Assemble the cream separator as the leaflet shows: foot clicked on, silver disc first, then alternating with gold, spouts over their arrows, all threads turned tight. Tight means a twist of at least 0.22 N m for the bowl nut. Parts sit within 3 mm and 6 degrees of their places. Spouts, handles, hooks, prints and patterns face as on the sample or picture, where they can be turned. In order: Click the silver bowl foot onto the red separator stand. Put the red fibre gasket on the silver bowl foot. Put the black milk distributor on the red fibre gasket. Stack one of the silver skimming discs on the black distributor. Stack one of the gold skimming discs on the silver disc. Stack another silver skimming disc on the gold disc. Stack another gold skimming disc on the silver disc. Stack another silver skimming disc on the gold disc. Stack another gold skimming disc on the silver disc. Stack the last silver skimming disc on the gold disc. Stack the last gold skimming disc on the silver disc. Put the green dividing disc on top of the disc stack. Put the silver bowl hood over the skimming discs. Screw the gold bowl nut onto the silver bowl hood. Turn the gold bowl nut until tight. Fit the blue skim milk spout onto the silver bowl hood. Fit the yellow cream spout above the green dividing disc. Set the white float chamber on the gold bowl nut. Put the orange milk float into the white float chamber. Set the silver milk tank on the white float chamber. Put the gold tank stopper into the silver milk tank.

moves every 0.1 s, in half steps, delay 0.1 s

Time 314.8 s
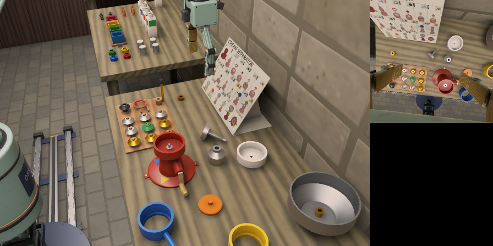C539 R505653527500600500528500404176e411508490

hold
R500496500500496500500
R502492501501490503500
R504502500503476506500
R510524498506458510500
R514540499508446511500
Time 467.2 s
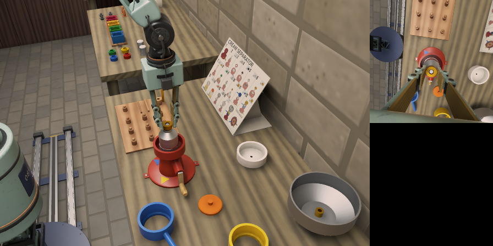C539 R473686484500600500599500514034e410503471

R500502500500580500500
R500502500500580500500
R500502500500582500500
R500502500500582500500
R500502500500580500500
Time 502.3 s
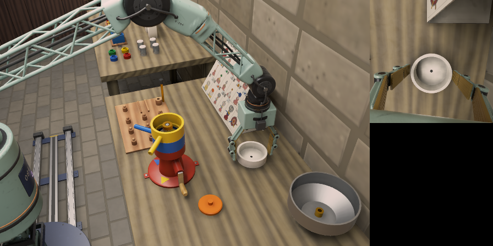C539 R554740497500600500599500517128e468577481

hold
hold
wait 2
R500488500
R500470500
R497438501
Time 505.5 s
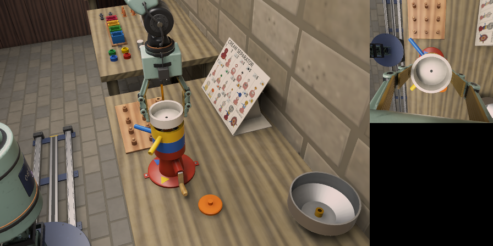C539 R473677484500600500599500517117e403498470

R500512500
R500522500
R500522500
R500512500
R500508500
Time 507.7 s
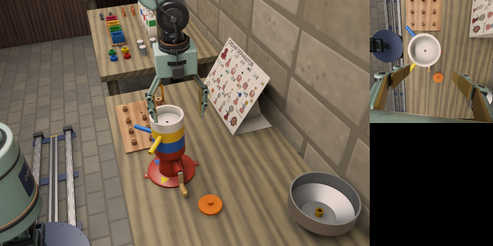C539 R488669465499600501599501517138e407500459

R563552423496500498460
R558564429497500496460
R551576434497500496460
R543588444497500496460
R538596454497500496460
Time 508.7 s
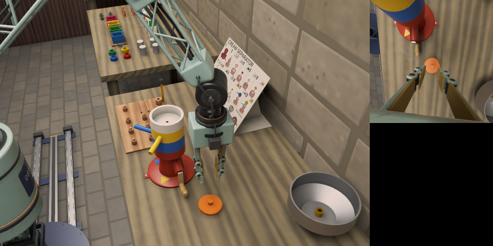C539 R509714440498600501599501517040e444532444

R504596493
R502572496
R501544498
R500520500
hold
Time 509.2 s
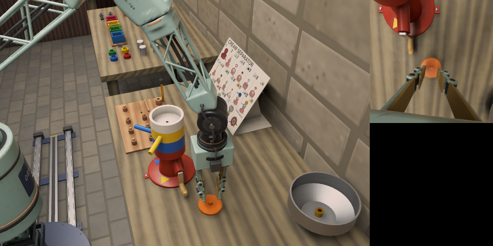C539 R510731439499600501599500517040e452544443

hold
hold
R498510499
R498522499
R498528499
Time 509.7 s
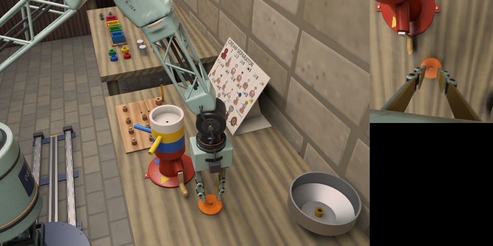C539 R509733439500600500599500517040e453545443

R498524499
R500516500
R500512500
R500506500
hold
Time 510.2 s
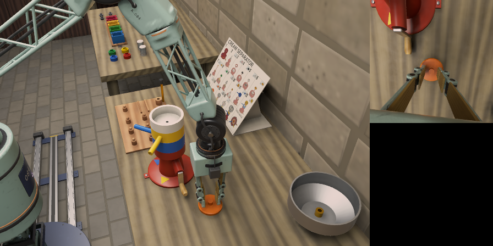C539 R509737439500600500599500517040e455548442

R500500500
R500500500500500500474
hold
R500502500
hold
hold
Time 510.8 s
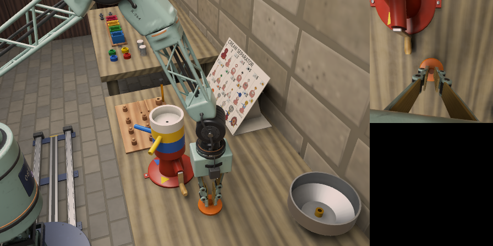C539 R509738439500600500599500517017e455548442

hold
R500500500500500500496
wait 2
R500486500
R500466500
R499436502
R498412504
R495394504
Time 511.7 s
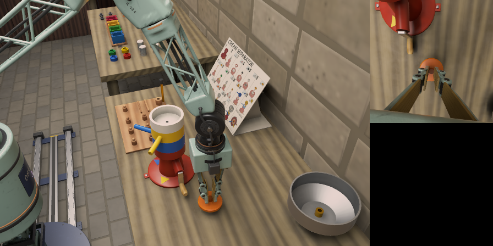C539 R509728439501600500599499517017e448539443

R496388507
R492388511
R487388516
R484390521
R482392526
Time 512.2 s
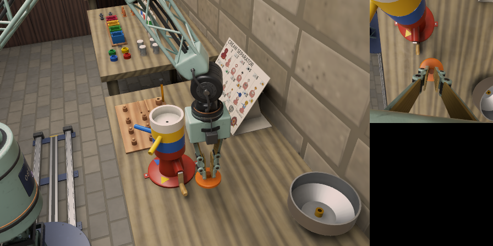C539 R507698442501600500599499517017e431519446

R475394534
R467398541
R460408551
R454418562
R445434570
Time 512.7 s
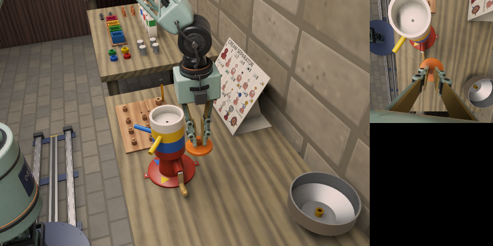C539 R498671452501600500599499517017e411502454

R438450578
R435470585
R431484588
R432500586
R438510578
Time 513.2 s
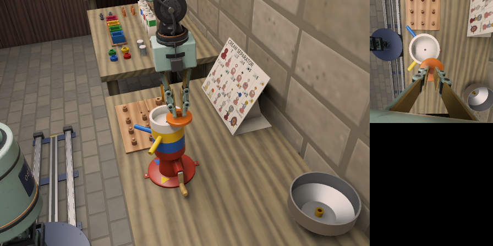C539 R481661474501600499599499517017e396493465

R458518555503500504500
R475522530
hold
R498506504
hold
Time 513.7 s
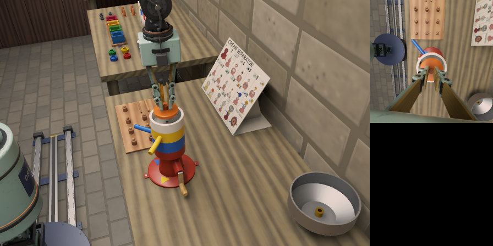C539 R473665484500600500599500517017e395493469

hold
R502510501
R502520501
R502532501
R499538502
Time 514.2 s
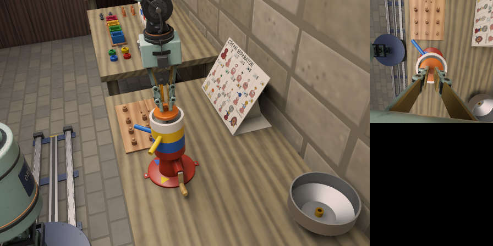C539 R474668484500600500599500517017e398495469

R499536502
R500526500
R498514499
R498510499500500500519
R500506500
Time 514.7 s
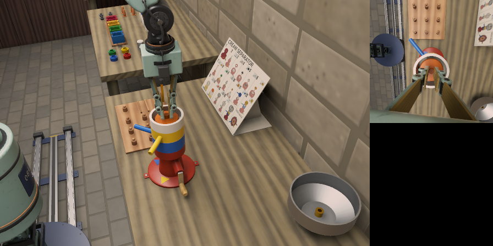C539 R473675484500600500599500517017e403498470

hold
hold
hold
hold
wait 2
R500486500
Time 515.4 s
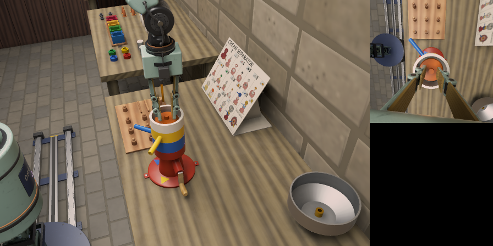C539 R473676484500600500599500517036e403498470

R503470499
R516448490501498498500
R539442482498494499500
R568458470498490499500
R591486460498486499509
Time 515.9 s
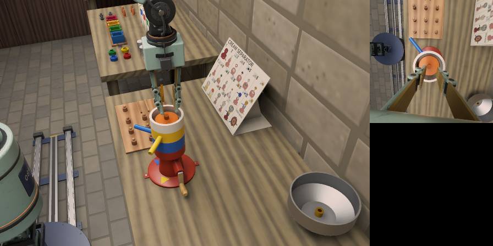C539 R479665482501600500598499520036e399495467

R603508450496484498500
R602516452496484495500
R601524454497484494500
R601528454497484494500
R601528454497484494500
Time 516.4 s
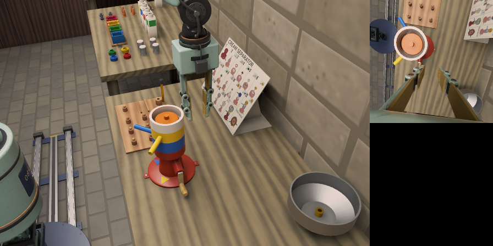C539 R505667469501600498594499534045e417507462

R601530454495484493500
R601534454495484493500
R600536456495484493500
R601536454495484493500
R599536453495484493500
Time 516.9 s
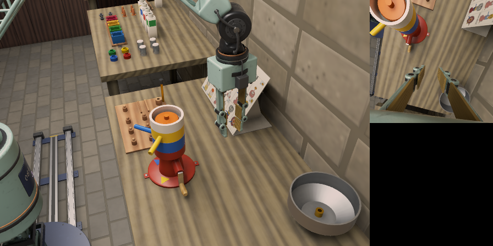C539 R532675457503600496588499548045e436523457

R598538455495484493500
R598540456495486493500
R598540455495486493500
R598542455495484493500
R598544455497484494500
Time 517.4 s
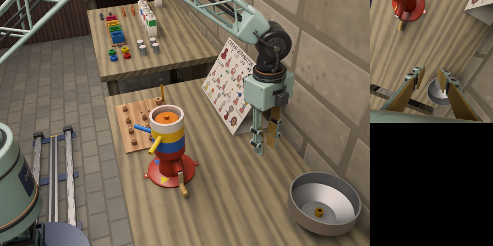C539 R558685445505600493581500559045e453544451

R596546455497484492500
R596548455496486491500
R595552457495486493500
R594556459495486493500
R590562457495486493500
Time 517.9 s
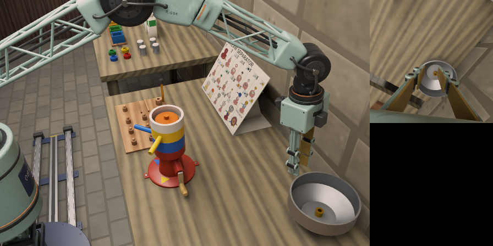C539 R583696434507599492572500570045e468573445

R580566463495486493500
R568570470495490493500
R543560482497494494500
R523542492
R508520497
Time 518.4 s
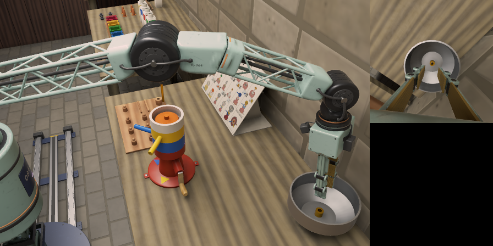C539 R599712426509599490565501576045e477600442

hold
hold
hold
R501516498
R502532496
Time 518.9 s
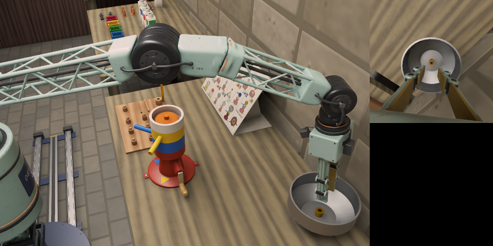C539 R600714426511599490565500576045e476599442

R502556496
R501568498
R502572501
R502570501
R500554500
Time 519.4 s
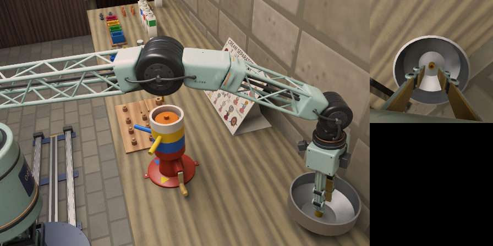C539 R600730425511599490565501576045e479611442

R500542500
R500524500
R500516500
hold
R500500500
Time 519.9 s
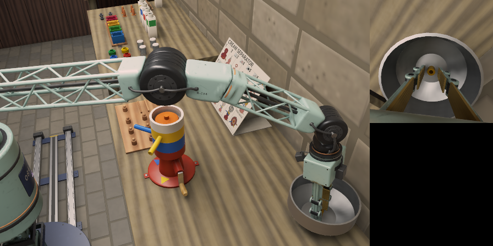C539 R600738425511599490565500576045e479615442

R500500500
R500502500500498500468
hold
hold
hold
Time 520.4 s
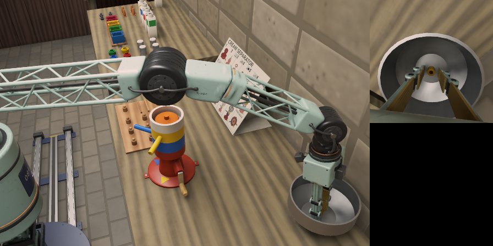C539 R600738425512599490564500577041e479615442

hold
hold
hold
hold
R500486500
R499466502
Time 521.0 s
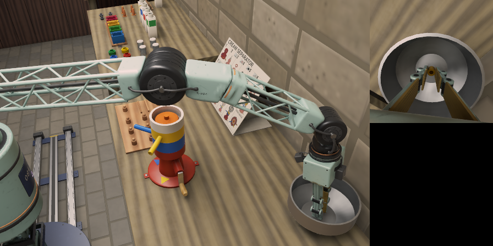C539 R600738425511599490564500576025e479614442

R494432503
R488406505
R477390510
R465390515
R452396522
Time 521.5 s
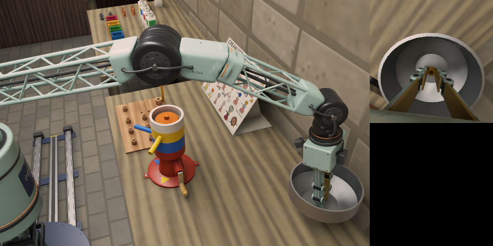C539 R596718427513599490564499577025e474590443

R443402527
R433410533
R425418535
R420424537
R414432538
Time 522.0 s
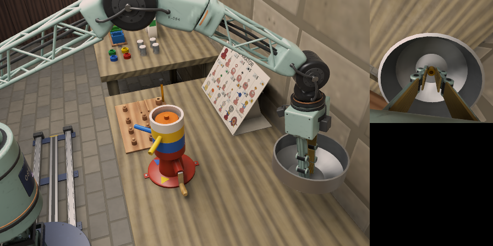C539 R579694435514598489564499577025e460556448

R411440541
R407444544
R407448544
R404454545
R403460546
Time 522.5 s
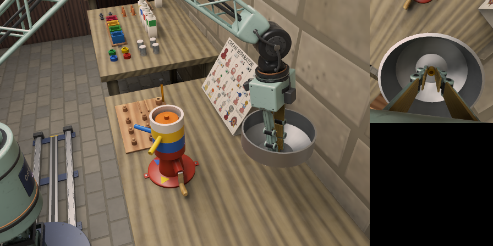C539 R555679446514598489564499577025e442530455

R402462545
R400464544
R399468546
R401472547
R398474548
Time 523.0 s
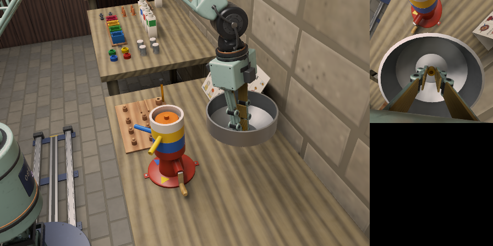C539 R528670458514598490564499577025e422511461

R398476548
R398478548
R398480548
R398482548
R398484548
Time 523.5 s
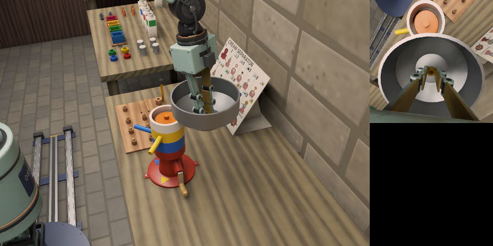C539 R501664471514598489564499577025e403498468

R398488548
R402496545
R411504541
R439512529
R468516517
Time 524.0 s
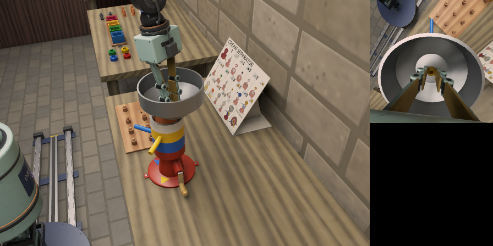C539 R475663483514598489564499577025e389490472

R490514506
R497506501501502503500
hold
R500498500
R502502501
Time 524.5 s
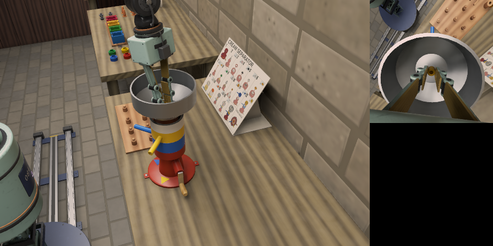C539 R473665484512599490565500576025e390491473

R502510501
R501518498
R501520498
R500514500
R499508502
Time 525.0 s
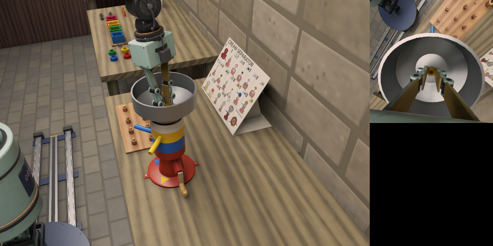C539 R473669484512599490565500576025e393493474

R500508500500500500520
hold
R500502500
hold
hold
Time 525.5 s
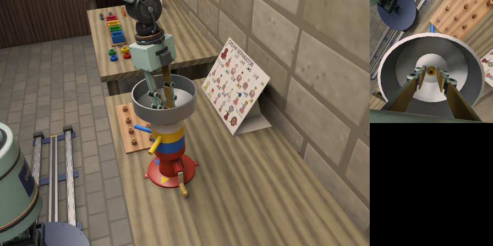C539 R473671484512599490565500576045e394493474

hold
hold
hold
R500486500
R500468500
R497438505
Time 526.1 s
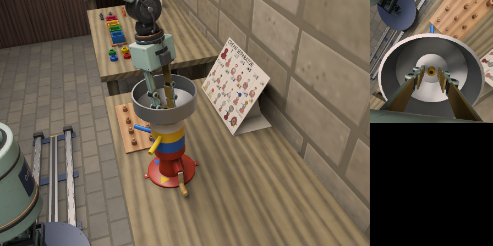C539 R473669484512599490565500576045e392492473

R498418512
R496404529502502501500
R495408547
R491428572503504504500
R488450591503506504500
